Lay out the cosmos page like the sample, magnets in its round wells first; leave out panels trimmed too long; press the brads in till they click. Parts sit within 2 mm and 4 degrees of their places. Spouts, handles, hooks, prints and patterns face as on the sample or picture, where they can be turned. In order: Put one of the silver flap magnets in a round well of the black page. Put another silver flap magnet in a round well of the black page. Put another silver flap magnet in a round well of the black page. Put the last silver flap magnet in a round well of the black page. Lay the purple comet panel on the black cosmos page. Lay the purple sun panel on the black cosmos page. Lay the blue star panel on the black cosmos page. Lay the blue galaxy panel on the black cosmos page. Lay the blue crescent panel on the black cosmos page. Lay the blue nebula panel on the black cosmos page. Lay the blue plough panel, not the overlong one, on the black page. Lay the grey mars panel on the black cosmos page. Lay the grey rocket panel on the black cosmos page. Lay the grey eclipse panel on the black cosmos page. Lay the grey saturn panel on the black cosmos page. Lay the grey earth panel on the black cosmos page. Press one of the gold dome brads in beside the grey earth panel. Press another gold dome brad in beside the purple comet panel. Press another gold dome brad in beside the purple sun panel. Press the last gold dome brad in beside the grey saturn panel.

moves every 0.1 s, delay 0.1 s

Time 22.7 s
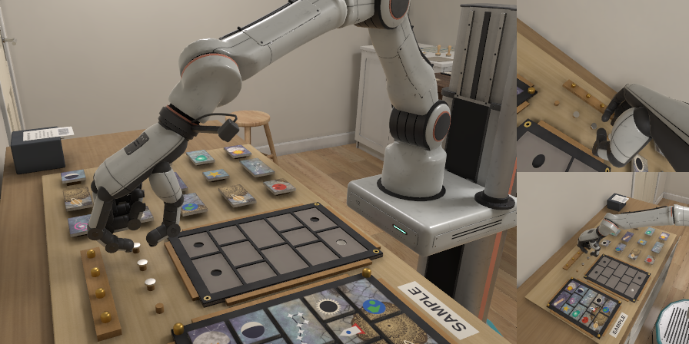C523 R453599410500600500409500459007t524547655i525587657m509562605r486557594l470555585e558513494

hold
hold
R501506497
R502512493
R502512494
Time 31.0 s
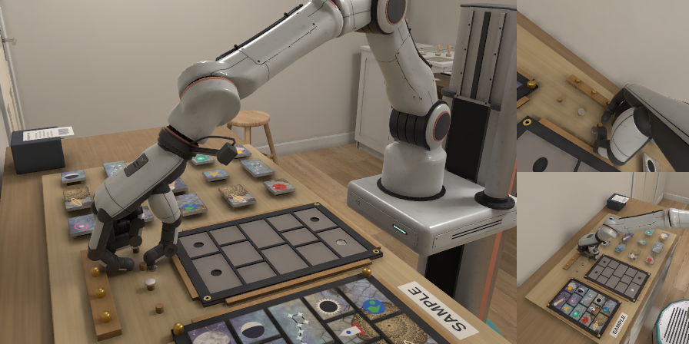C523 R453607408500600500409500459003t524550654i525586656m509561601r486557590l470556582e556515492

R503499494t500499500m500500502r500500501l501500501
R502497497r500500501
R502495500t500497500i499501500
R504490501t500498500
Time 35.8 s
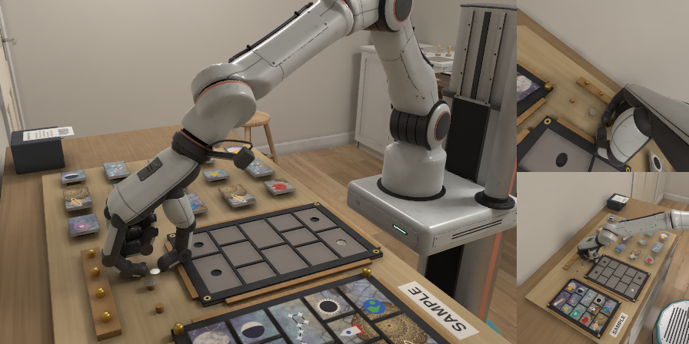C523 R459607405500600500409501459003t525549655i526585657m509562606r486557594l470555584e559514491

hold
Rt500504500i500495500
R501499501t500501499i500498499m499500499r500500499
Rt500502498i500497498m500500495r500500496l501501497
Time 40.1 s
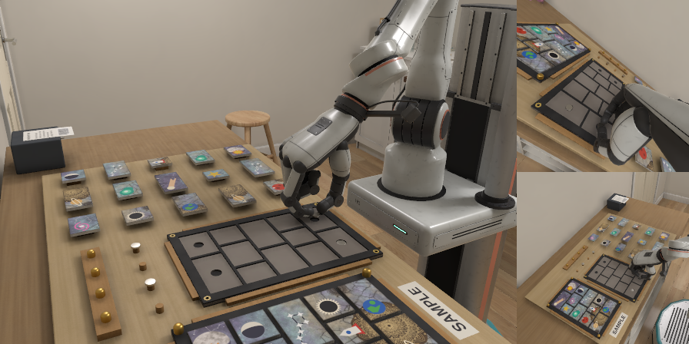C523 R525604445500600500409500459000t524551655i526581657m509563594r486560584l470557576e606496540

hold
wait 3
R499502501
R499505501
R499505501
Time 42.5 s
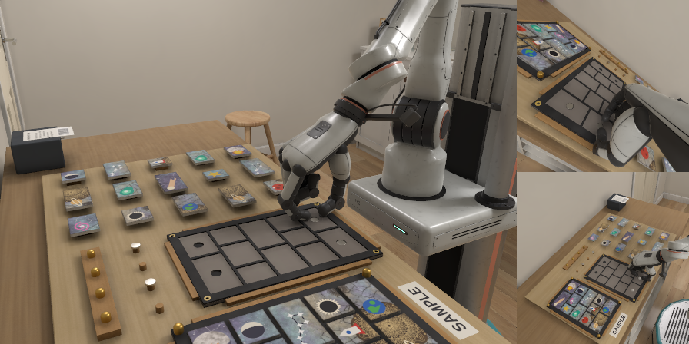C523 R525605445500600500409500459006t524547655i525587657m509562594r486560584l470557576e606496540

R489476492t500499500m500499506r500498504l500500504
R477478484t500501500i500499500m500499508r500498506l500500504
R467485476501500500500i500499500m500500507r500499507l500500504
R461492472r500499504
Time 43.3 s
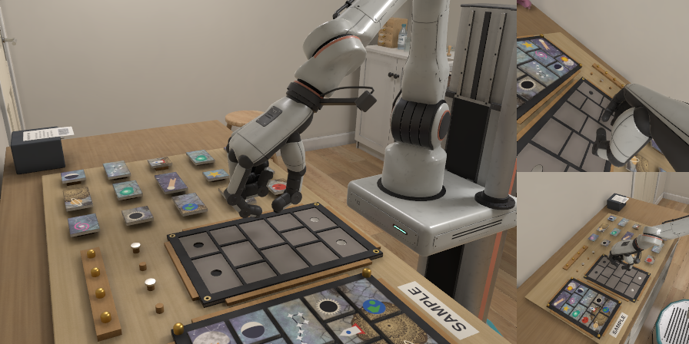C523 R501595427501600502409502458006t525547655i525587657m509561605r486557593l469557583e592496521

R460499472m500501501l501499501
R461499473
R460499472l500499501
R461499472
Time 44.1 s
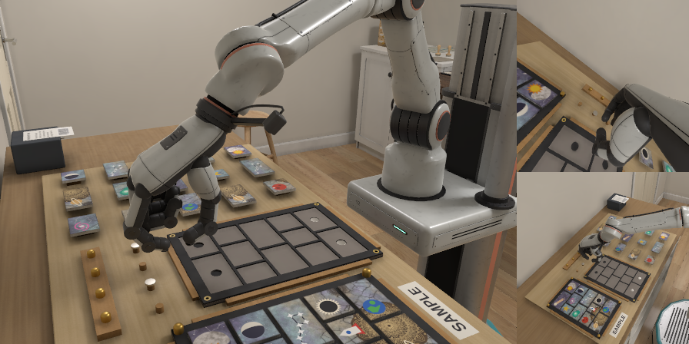C523 R467595403501600502409502458007t525547655i525587657m509562605r486557594l469555584e566509494

R481506486
R488507492
R494507497
R498505499
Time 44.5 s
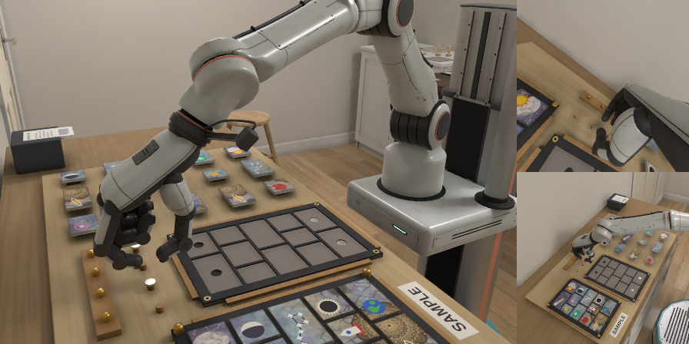C523 R460598397501600502409501458007t525547655i525587657m509562605r486557594l469555584e559516488

R500502500
hold
R500499501499500500500
hold
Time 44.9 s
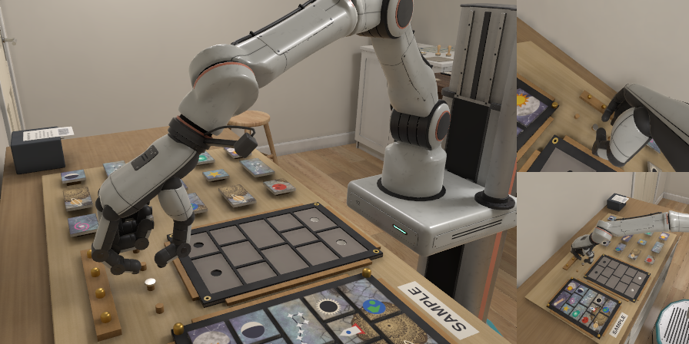C523 R459600397500600501409500458007t525547655i525587657m509562605r486557594l469555584e558516487

hold
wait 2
R501498502
hold
R501498502
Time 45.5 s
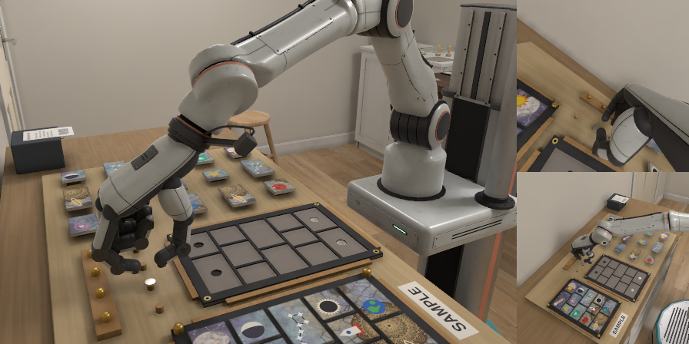C523 R459600397500600500409500458007t525547655i525587657m509562605r486557594l469555584e558516488

hold
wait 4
R501505498
R501511496
R501512497
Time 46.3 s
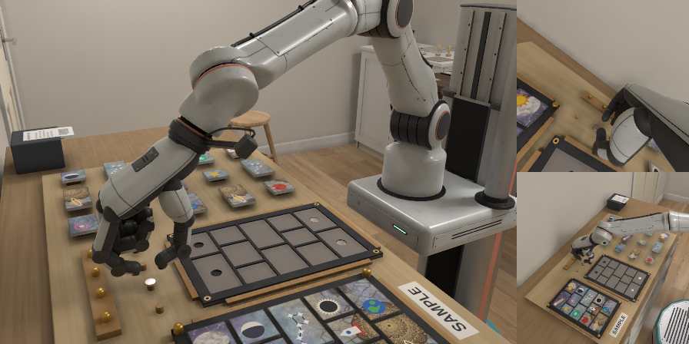C523 R459601396500600500409500458007t525547655i525587657m509562605r486557594l469555584e558516487

R500508500
R500504501
R500502501
hold
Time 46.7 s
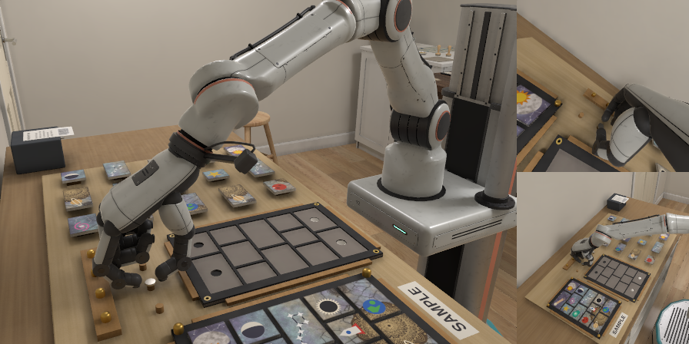C523 R459605395500600500409500458007t525547655i525587657m509562605r486557594l469555584e557518486

hold
Rt499503500i500496500
Rt500505500i501494500
Ri501494499
Rt500504499i501494499
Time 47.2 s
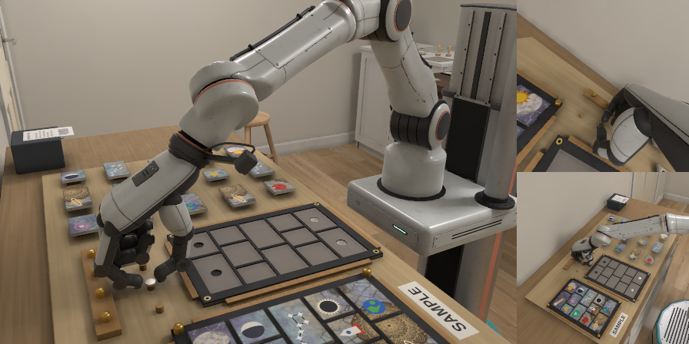C523 R459605395500600500409500458002t524550655i525584657m509562605r486557594l469555584e557518486

Ri500494500
Rt500499499i500499499
Rt500500499i500498498m500500497r500500497l501501498
Rm500500495r500500496l501501497
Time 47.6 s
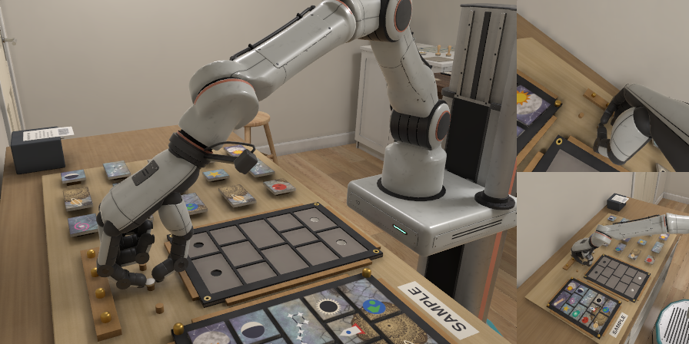C523 R459605395500600500409500458000t524551655i526581658m509562605r486557594l469555584e557518486

Rt500503499i500497499r500500496l501501496
Rm500500496r500500496l500500497
Rm500500497r499501497l500500497
R501498501m500500497r499501497
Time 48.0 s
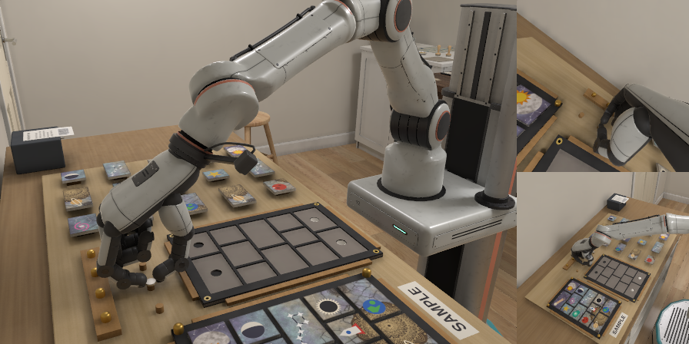C523 R459605395500600500409500458000t524550655i526580657m509562600r486557589l470556580e557518486

R501494501
R502489502
R507483504
R514479506
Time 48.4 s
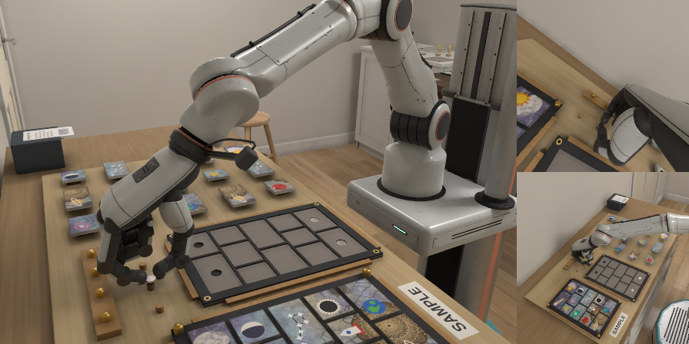C523 R460603395500600500409500459000t524550655i526580657m509562597r486558587l470556578e558517487

R527483510
R536491513
R539499514
R535505512
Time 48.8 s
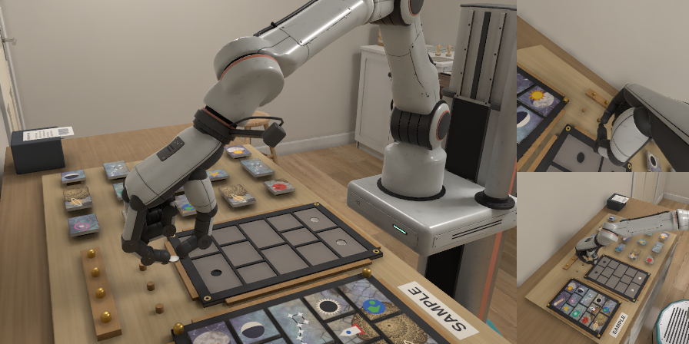C523 R470597399500600500409500459000t524551655i526580657m509562597r486558587l470556578e566510492

R525511510
R517514506
R509513504
R504510503
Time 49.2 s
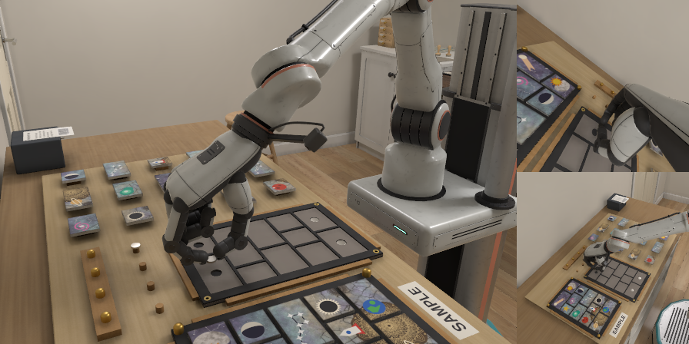C523 R482601403500600500409500458000t524551655i526580657m509562597r486558587l470556578e572505497

R501505502
R500502501
hold
hold
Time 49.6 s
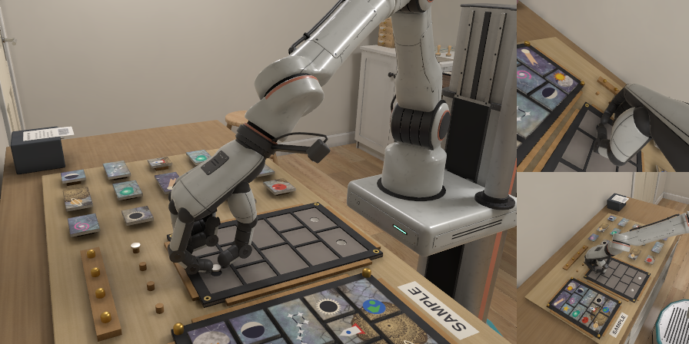C523 R482604403500600500409500458000t524551655i526580657m509562597r486558587l470556578e572505497

hold
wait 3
R500501502
R500503502
R500503502
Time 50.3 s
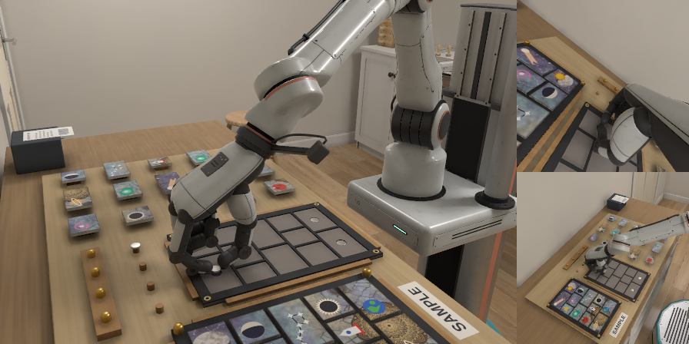C523 R482605403500600500409500458000t524551655i526580657m509562597r486558587l470556578e572505496

R501502502
hold
R502500501t501502500
Rt500501500i500499500
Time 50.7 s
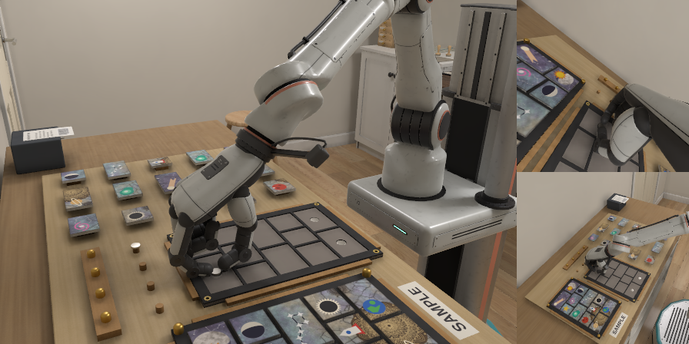C523 R482606403500600500409500459000t524550655i526580657m509562597r486558587l470556578e572506496

Rt500499500i500501500
Rt500499499i500502500
Rt500498499i500503500
Rt500497500i499504501
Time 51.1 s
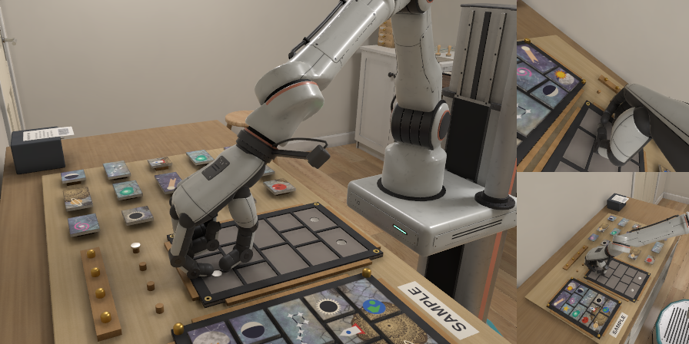C523 R483606403500600500409500459001t524550655i526581656m509562597r486558587l470556578e572506496

Ri499504500
Rt500499500
Ri499503501
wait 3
R500495501
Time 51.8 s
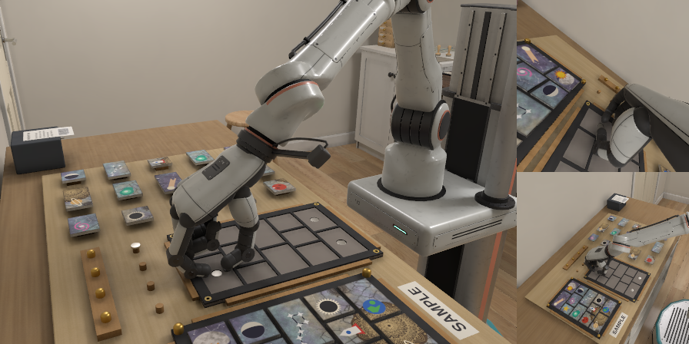C523 R483606403500600500409500458005t524547654i525585657m509562597r486558587l470556578e572506496

R499489502t500499500i499503501
R494480504
R488475508i500501499m500500503r500500503l500500502
R475479515
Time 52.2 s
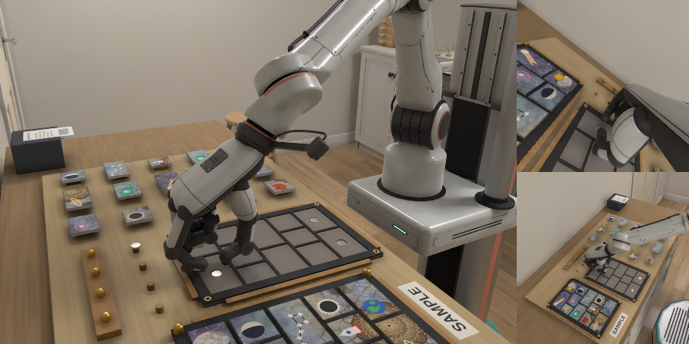C523 R482602404500600500409500458007t524547654i525587658m509562597r486558587l470556578e572505497

R464487522i500499499m500501505r500500503l500500502
R458495525t500501500m500500503r500500503l500500502
R458497524m500500503r500500503l501500502
R462498522m500500503r500500503l501500502
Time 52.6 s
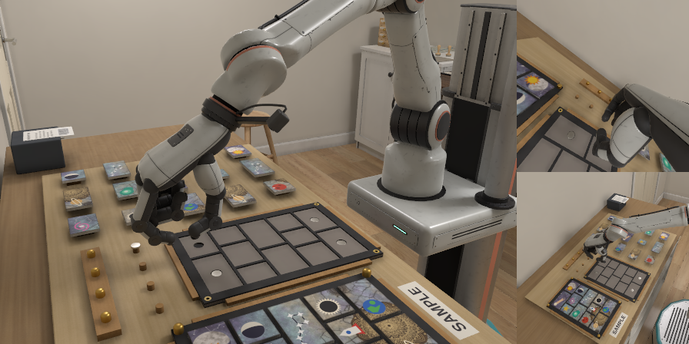C523 R467596411501600500409501458007t524546654i525587657m509562602r486557590l469556581e567506499

R466499521m500500503l501500502
R473502517
R479504513l500499502
R486505509
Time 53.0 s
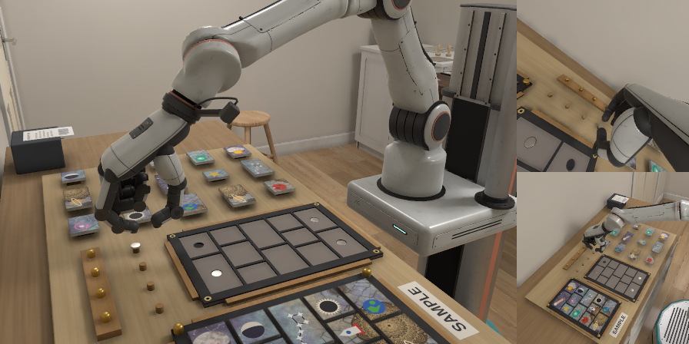C523 R453596420501600500409501458006t524547654i525587657m509562605r486557593l470556583e560509499

R492505505
R497504503l501500500
R499502502
hold
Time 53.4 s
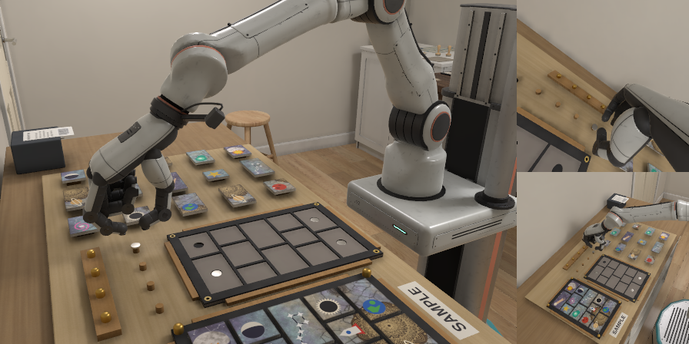C523 R448599422501600500409501458006t524547654i525587657m509562605r486557593l469555585e557511499

R501499501
hold
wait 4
R500506498
R501512495
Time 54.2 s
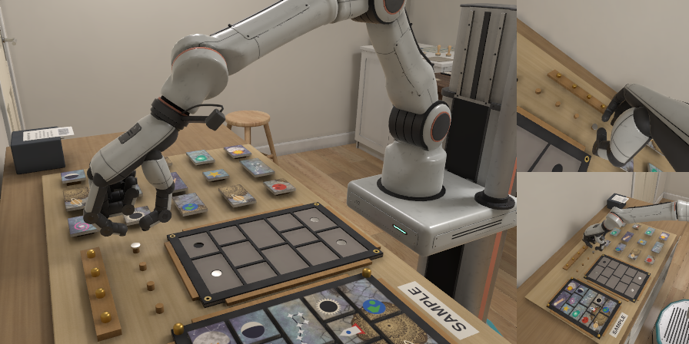C523 R448599422500600500409500458006t524547654i525587657m509562605r486557593l470555585e557511499

R501512496
R501507499
R501504500
R501502500
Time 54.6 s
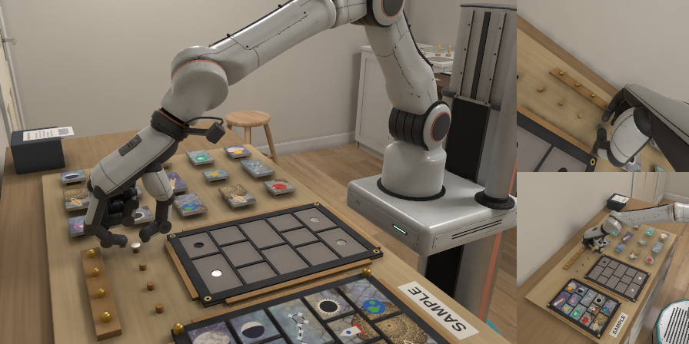C523 R448604420500600500409500458006t524547654i525587657m509562605r486557593l470555585e556512498

R500500501
hold
Rt500502500i500497500
R501499501t500504500i501495500
